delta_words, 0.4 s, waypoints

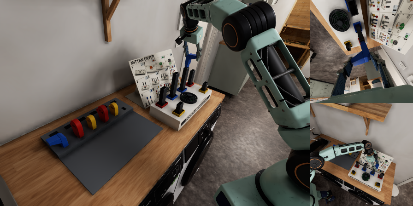R 242 283 893, 32 84 44, -78 -4 63, 61. Base. Camera 604, 5 58 81, 100 -9 0

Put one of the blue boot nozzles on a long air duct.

R down 18 tipaway 0 close 9 B500500500
